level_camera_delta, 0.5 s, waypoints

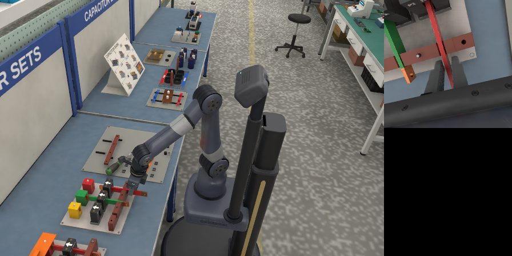R -181 1092 1026, -24 97 3, 14 0 99, 16. Base. Camera 1945, 5 58 81, 100 -8 0

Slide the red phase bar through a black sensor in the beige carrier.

R530499496500500501500 B500500500
